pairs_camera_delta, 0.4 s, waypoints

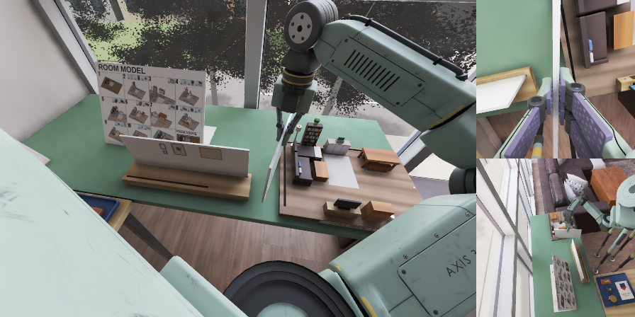R 122 -61 490, -1 69 73, 92 28 -26, 5. Base. Head 34 48. Camera 514, 0 -67 -74

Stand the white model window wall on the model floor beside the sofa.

position x=+39 y=-5 z=+23 rotation rx=+0.1 ry=-8.4 rz=-9.7 grip=-5 | head pan=-0.2 tilt=+0.0
